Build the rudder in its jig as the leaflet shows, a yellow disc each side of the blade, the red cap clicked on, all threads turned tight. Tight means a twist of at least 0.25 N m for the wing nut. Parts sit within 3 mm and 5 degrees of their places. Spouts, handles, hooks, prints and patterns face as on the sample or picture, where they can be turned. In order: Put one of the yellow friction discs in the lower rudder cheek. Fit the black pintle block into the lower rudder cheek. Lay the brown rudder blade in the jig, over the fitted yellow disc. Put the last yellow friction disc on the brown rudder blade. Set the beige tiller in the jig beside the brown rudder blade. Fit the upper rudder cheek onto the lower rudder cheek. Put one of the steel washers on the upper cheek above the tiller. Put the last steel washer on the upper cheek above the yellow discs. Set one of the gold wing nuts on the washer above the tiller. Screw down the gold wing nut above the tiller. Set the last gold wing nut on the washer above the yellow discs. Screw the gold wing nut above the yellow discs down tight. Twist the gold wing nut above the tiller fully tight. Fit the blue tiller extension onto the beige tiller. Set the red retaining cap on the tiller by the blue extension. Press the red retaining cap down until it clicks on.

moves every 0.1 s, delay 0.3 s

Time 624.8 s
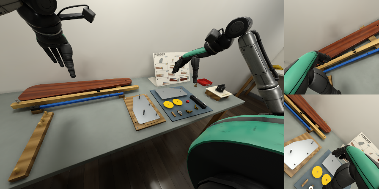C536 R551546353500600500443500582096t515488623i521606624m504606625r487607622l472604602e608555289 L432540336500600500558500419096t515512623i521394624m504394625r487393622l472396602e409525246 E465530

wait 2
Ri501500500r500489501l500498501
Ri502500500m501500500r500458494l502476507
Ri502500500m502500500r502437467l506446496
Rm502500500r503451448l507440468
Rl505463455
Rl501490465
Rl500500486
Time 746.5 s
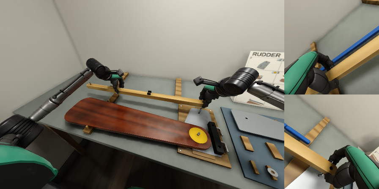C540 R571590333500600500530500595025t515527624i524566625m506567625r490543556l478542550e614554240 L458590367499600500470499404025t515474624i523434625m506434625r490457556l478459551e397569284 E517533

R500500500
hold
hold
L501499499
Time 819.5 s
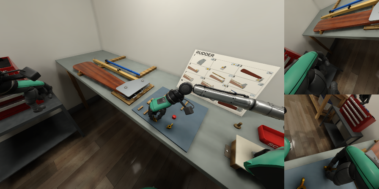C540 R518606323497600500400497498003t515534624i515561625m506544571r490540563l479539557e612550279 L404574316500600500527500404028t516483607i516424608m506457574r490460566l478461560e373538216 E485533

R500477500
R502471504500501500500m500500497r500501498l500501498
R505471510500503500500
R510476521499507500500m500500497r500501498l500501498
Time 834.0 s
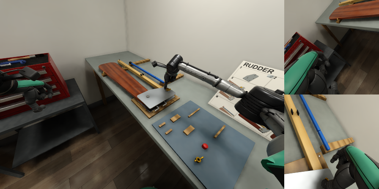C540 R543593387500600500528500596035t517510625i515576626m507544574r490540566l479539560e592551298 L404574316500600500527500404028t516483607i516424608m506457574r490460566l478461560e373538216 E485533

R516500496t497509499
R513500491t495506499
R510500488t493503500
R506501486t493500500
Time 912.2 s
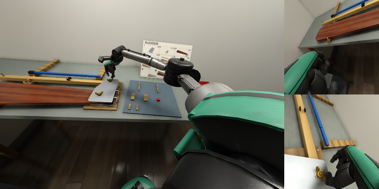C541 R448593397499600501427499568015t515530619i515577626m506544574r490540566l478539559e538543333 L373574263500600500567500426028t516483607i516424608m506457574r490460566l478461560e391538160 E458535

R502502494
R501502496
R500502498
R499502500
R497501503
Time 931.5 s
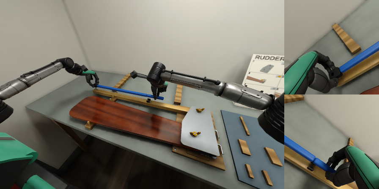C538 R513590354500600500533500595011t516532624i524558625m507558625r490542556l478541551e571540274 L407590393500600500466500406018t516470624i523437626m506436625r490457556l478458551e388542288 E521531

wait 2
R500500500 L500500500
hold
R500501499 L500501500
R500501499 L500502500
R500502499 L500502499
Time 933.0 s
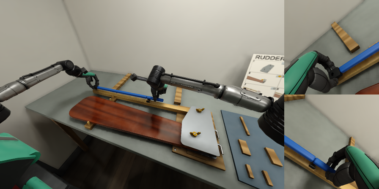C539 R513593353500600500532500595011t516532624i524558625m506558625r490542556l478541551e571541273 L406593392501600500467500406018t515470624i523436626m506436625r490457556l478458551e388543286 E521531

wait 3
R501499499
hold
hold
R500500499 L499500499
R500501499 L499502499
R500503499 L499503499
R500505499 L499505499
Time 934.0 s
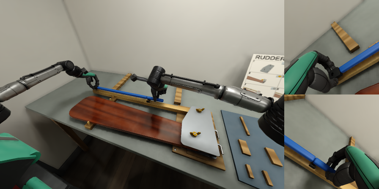C539 R513593353500600500532500595011t516532624i524558625m506558625r490542556l478541551e572541273 L406593392501600500467500406018t515470624i523436626m506436625r490457556l478458551e388543287 E521531

R501505500 L499506499
R501505500 L499505499
R501505500 L500505499
R501507500 L500505499
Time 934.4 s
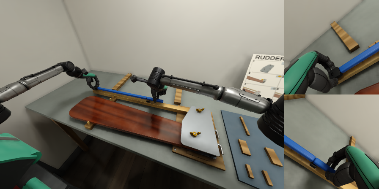C539 R513594352500600500532500595011t516532624i524558625m506558625r490542556l478541551e571542273 L406595392501600500467501406018t515470624i523436626m506436625r490457556l478458551e388543287 E521531

L499504500
R501508500 L499504500
L500503500
hold
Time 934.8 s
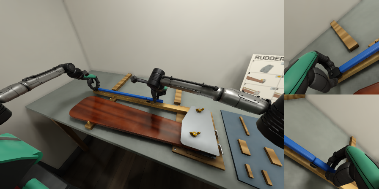C538 R513595353500600501532499595010t516532624i524558625m506558625r490542556l478541551e571542274 L406596393501600501467501406018t515469624i523436626m506436626r490457556l478458551e388544287 E521531

hold
R501507500 L500501500t502481494i499512496m500512495
R501506500 L500500500
R501504500 L500498500
R501503500 L500497499
R501502500 L500497499
R501498501 L500497499500499500500
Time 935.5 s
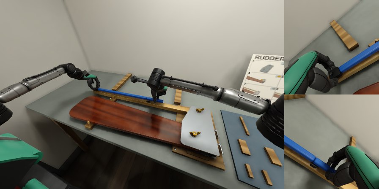C538 R513595353500600501532500595010t516533624i524558625m506558625r490542556l478541551e571542274 L406597393501600500467501406018t515469624i524436626m506436626r490457556l478458551e388544287 E521531

R500498500 L500498499
R500501500500499500500 L500501499
R501503501 L500503499
R501503501 L500503499
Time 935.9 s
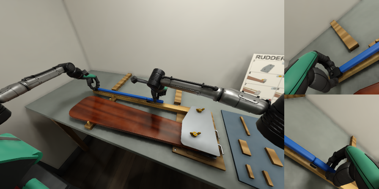C539 R513596353500600500532500595011t516532624i524558625m506558625r490542556l478541551e571543273 L406596392501600500467500406018t516470624i524436626m507436625r490457556l478458551e388543286 E521531

R501502500
L500502499
hold
R500500500
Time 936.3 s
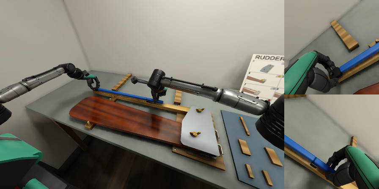C539 R513596353500600500531500595011t516532624i524558625m506557625r490542556l478541551e571543273 L406597392501600500468500405018t516470624i524436626m507436625r490457556l478458551e388544287 E521531

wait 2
L500501500
R500501500
R501502501500501500500 L500502501
R501503501 L501503502500501500500
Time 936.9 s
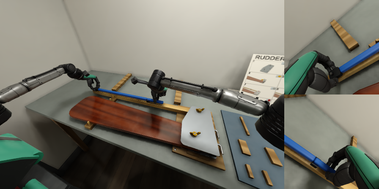C539 R513597353500600500531500595011t516532624i524558625m506557625r490542556l478541551e571543273 L406597392501600500468501405018t516470624i524436626m507436625r490457556l478458551e388544287 E521531

L501502502
R501502501 L500502501
Rt500520493r500501499
hold
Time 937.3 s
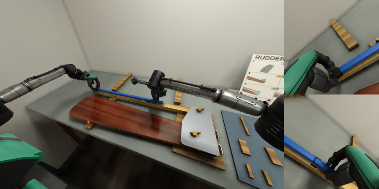C538 R513598353500600500532500595011t516532624i524558625m506557625r490542556l478541551e571544274 L407598393501600500467500406018t516470624i524437625m507436625r490457556l478458551e389544288 E521531

hold
Rt500511497i499496498m500495497 Lt501490497i499505498m499505498
Rt501500500i500500501m500499500 Lt500499500i500500501m500501500
Rt500499500i500501500m500501500 Lt500501500i500499500m500499500
Rt500499500i500502500m500502500 Lt500501500i500498500m500498500
Rt500499500i500503500m500503500 Lt500501500i500498500m500497500
Rt500498500i500503500m500503500 Lt500502500i500497500m500497500
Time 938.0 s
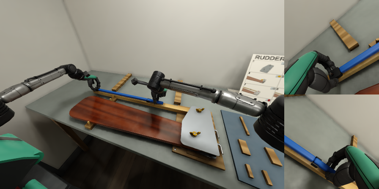C538 R513598354500600500532500595012t516531625i524558625m507558625r490543556l478541551e571544274 L407598393501600500467501406020t516471625i524436626m506437625r490457556l478458551e389544288 E521531

Rt499493499i500508500m500509500r500500503l500499503 Lt500507500i500493500m500492500r500502504l501502502
Rr500499504 L501499500m500494500r500501503l501503503
Rt499497500i500506500r500498507l501498506 Lt500504500r500502507l500502505
Rt500501500r500499504l500499504 Lr500500504
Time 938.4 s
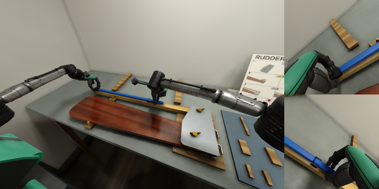C539 R514598353500600500532500595018t516528625i524561626m507561625r490543556l478541551e571544273 L406598393501600500467500406025t516473625i524434626m507433625r490457556l478458551e389544288 E521531

Rr500501503l500500503 Lr500500504l501500503
Rr500500502l500500502 Lr500500502l501500502
Rr500500502 Lr500500502
Lr500500502l500500502
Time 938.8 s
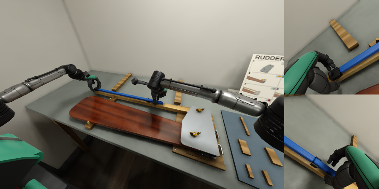C539 R514598354500600500532500595030t515523624i524569626m507568625r490541562l478539556e571544273 L407598393501600500467500406037t515479625i524428626m507427625r490459562l478461556e389544288 E521531

R500499500r500499501l501500501 L500499500
R500497500r500499501l501500501 L500497500r500501501
R500491499 L500491500
R500484499r500500501 L500484500
R500478500r500500501e500487501 L500477500
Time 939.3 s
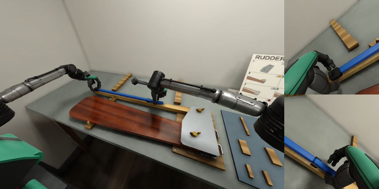C539 R514598354500600500532500595029t515524624i524569626m507569625r490541565l478539559e571544273 L407598393501600500467500406037t515479625i524428626m507427625r490459565l478461559e389544288 E521531

R500473500 L500473499
R500474500 L500474499
R500480500 L500480500e501494502
R500489500 L500488500e500494500
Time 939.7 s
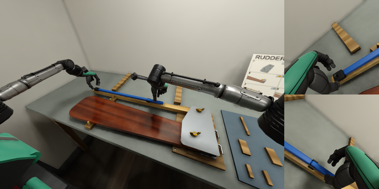C539 R513592353500600500532500595029t515524624i524569626m507569625r490541566l479539559e571541274 L407592393501600500467500406037t515479625i524428626m507427625r490460566l478461559e389543288 E521531

R500495500
hold
hold
hold
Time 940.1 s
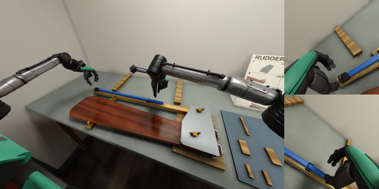C539 R513583353500600500532500595029t515524624i524569626m507569625r490540566l479539559e571537274 L406583393501600500467500406037t515479625i524428626m507427625r490460566l478461559e389540288 E521531

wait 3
L501499500
R500500500
hold
hold
R506500496t500497500i500504500m500504500
R513500491500499500500
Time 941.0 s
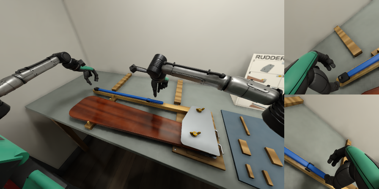C539 R513583353500600500532500595029t515524624i524569626m507569625r490540566l479539559e571537274 L407583393501600500467500406037t515479625i524428626m507427625r490460566l478461559e389540288 E521531

R523500484
R532500478500498500500e537499483
R539501474500498500500t500499500e543498477
R543501471500498500500e544499472
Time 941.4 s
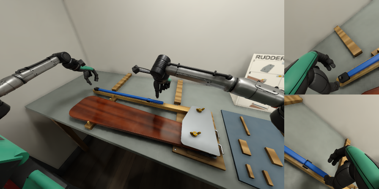C539 R517583351500600500531500595035t515522624i524572626m507572625r490540566l479539559e575537272 L407583393501600500467500406037t515479625i524428626m507427625r490460566l478461559e389540288 E521531

R544501469499497500500e543501468
R544500470499497500500e541501464
R544502470499498500500e538502461
R545501469500498499500e535501457
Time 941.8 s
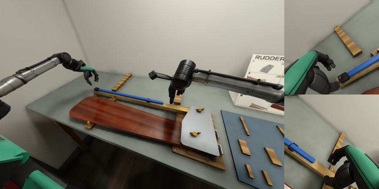C538 R535584339500600501529499596036t515521624i524573626m507572625r490540566l479539559e593537263 L407583393501600500467500406037t515479625i524428626m507427625r490460566l478461559e389540288 E521531

R545501469500497499500e531501454
R544501469499497500500e527501452
R544501470499498500500e524501449
R544501470499498500500
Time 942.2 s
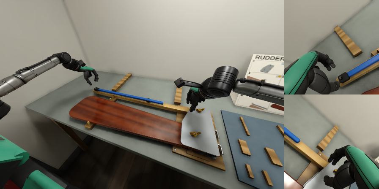C539 R552585328500600501526499597037t515521624i524573626m507572625r490540566l479539559e610538246 L407583393501600500467500406037t515479625i524428626m507427625r490460566l478461559e389540288 E521531

R544501470499498500500
R544502470499498500500
R544501469500497500500
R544501469500497500500
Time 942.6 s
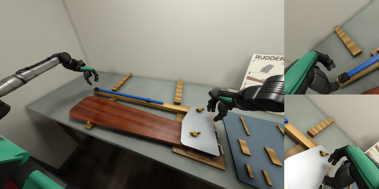C539 R571585315500600500522499598037t515521624i524573626m507572625r490540566l479539559e620538223 L407583393501600500467500406037t515479625i524428626m507427625r490460566l478461559e389540288 E521531

R544501469499498500500
R545501470499498500500
R544501470500498500500
R544501470500498500500
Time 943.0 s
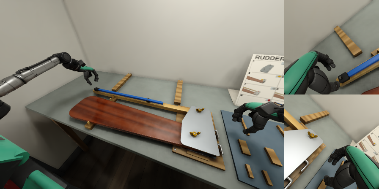C538 R593586300500600500517500598037t515521624i524573626m507572625r490540566l479539559e623539200 L407583393501600500467500406037t515479625i524428626m507427625r490460566l478461559e389540288 E521531

R544501469500497500500
R544502469e488501468
R543503470500498499500e488503475
R541504472500497499500
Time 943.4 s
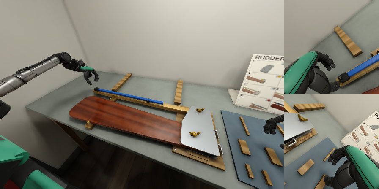C538 R612586287500600500514500599037t515521624i524573626m507572625r490540566l479539559e619538180 L407583393501600500467500406037t515479625i524428626m507427625r490460566l478461559e389540288 E521531

R534508477 L500500500
R526512483499499500500
R515513489
R507512495
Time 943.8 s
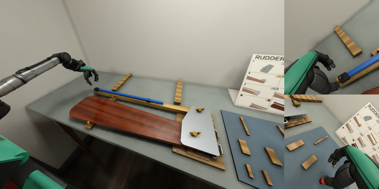C538 R630588275500600501511499599037t515521624i524573626m507572625r490540566l479539559e614538168 L407583393501600500467500406037t515479625i524428626m507427625r490460566l478461559e389540288 E521531

R502507498
hold
hold
hold
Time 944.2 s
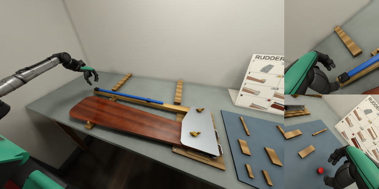C539 R636593271500600500510500599037t515521624i524573626m507572625r490540566l479539559e612538166 L407583393501600500467500406037t515479625i524428626m507427625r490460566l478461559e388540288 E521531

hold
hold
R500499501
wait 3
E493501
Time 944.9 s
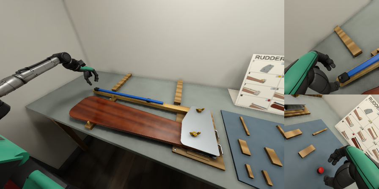C538 R636594271500600500510500599037t515521624i524573626m507572625r490540566l479539559e612538166 L407583393501600500467500406037t515479625i524428626m507427625r490460566l478461559e389540288 E521531

E472502
E440505
E406508
E379510
E363511
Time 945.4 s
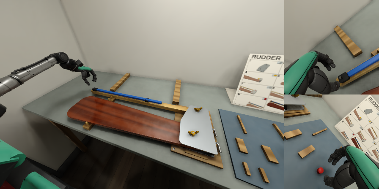C539 R634593275500600500507500600037t515521624i524573626m507572625r490540566l479539559e614538170 L401583390501600500470500405037t515479625i524428626m507427625r490460566l478461559e386540284 E519532

E360511
E371510
E395509
E428506
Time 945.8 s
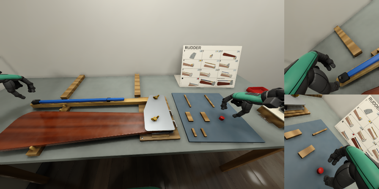C541 R598592331500600500462500592037t515521624i524573626m507572625r490540566l479539559e627537227 L338582330501600500516500401037t515479625i524428626m507427625r490460566l478461559e372539228 E492534

hold
hold
hold
hold
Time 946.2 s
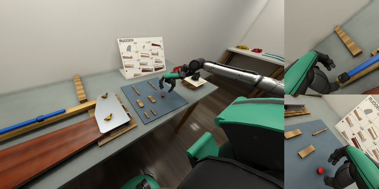C542 R541592364500600500425500566037t515521624i524573626m507572625r490540566l479539559e613536284 L308582248501600501558500418037t515479625i524428626m507427625r490460566l478461559e384539173 E466536

hold
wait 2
R499504499
R498510498
R497517498
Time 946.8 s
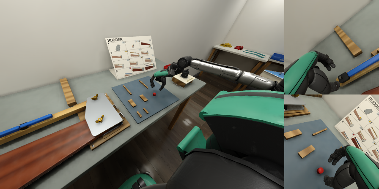C542 R528592368500600500419500559037t515521624i524573626m507572625r490540566l479539559e607537294 L307582231500600501565500424037t515479625i524428626m507427625r490460566l478461559e389539162 E461536

R497521499
R498521499
R499518499
R500512500
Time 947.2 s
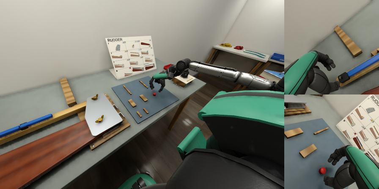C542 R527596367500600500419500559037t515521624i524573626m507572625r490540566l479539559e607536295 L307582231500600501565500424037t515479625i524428626m507427625r490460566l478461559e389539162 E461536

R500507500
hold
hold
hold
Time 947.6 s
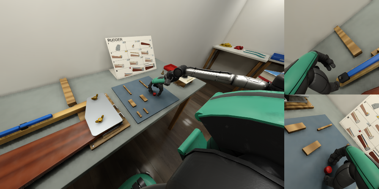C542 R527604367500600500419500559037t515521624i524573626m507572625r490540566l479539559e606536296 L307582231500600501565500424037t515479625i524428626m507427625r490460566l478461559e389539162 E461536

Rt500504500i500494500m500495500
hold
Rt500504500i500494500m500495500
Rt500503500i500494500m500495500
Rt500503500i500494500m500495500
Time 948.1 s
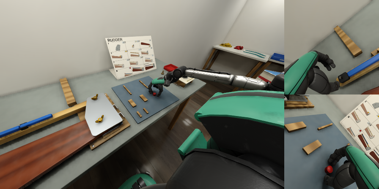C542 R527605367500600500419500559035t515522624i524572626m507571625r490540566l479539559e606536297 L307582231500600501565500424037t515479625i524428626m507427625r490460566l478461559e389539162 E461536

Rt500503500i500494500m500495500
Rt500504500i500494500m500495500
Rt500504500i500494500m500495500
Rt500504500i500494500m500495500
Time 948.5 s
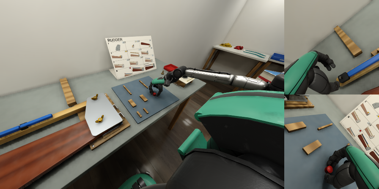C542 R527605367500600500419500559021t515527624i524562626m507564625r490540566l479539559e606536297 L307582231500600501565500424037t515479625i524428626m507427625r490460566l478461559e389539162 E461536

Rt500499500i499499499m500494500
Rt500504499i499497499m499498499
Rt501510497i499496498m499498498r500500498l500500498
Rr500500497
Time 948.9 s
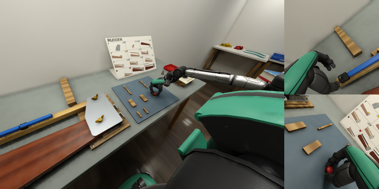C542 R527605367500600500419500559014t515528625i525557626m507559626r490540566l479539559e606536297 L307582231500600501565500424037t515479625i524428626m507427625r490460566l478461559e389539162 E461536

Rt501510498i499495499m500497499r500500497l501500497
Rm500496498r500500497
Ri499494498r500500497l501501498
Rr500500497l500500498
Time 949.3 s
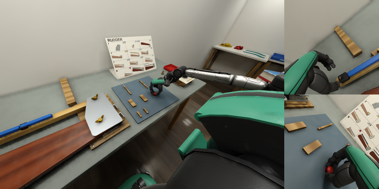C542 R527605367500600500419500559013t515530624i524557626m506558625r490540564l479539557e606536297 L307582231500600501565500424037t515479625i524428626m507427625r490460566l478461559e389539162 E461536

hold
Rr500501497l500500498
hold
Rr500501497l500501498
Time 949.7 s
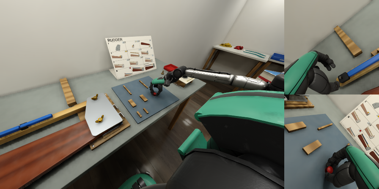C542 R527605367500600500419500559012t515530624i524556626m506558625r490540560l479540555e606536297 L307582231500600501565500424037t515479625i524428626m507427625r490460566l478461559e389539162 E461536

hold
hold
R500498500m500497499r499501499l500501499 L500489500
R500496500 L500478500
R501492500 L500473500
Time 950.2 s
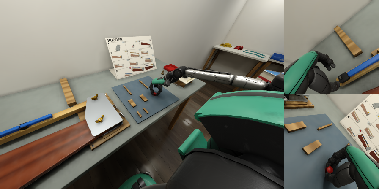C542 R527605367500600500419500559012t515530624i525556626m506558625r490541557l479540552e606536297 L307582231500600501565500424037t515479625i524428626m507427625r490460566l478461559e389539162 E461536

R501488499t501510498r500501499 L500475499
R500480499t501510497 L500485499
R499472500e502504497 L500494500
R498466501t501510497m500496498
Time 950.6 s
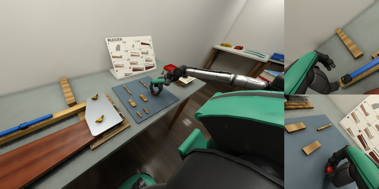C542 R527604367500600500419500559012t515530624i525556626m506558625r490542556l478541551e606536296 L307576231500600501565500424037t515479625i524428626m507427625r490460566l478461559e389538163 E461536

R494465501500502500500
R484472503500508500500
R473480506500514500500
R460490509500519500500
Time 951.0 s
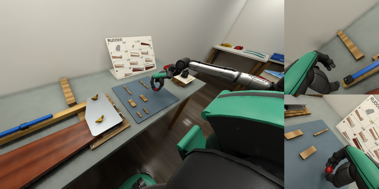C542 R527594367500600500419500559012t515530624i525556626m506558625r490543556l478541551e607537295 L307571231500600501565500424037t515479625i524428626m507427625r490460566l478461559e388537164 E461536

R451497512500524500500
R447500513500526500500t501511497i498494498
R446502512500527500500t501512497m499495498
R446503512501527500500
